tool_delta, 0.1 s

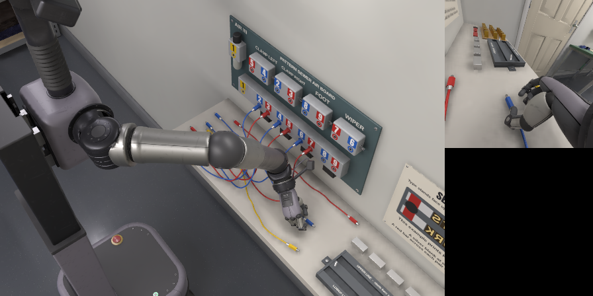R 195 1255 749, 52 85 -8, -14 0 -99, 15, tips 14 20 90, 14 59 92, 5 36 62, -8 33 55. Base. Camera 1269, -3 77 63, 100 4 0

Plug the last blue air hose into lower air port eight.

R500499518502500497501t500500500i500500500m500500500r500500500
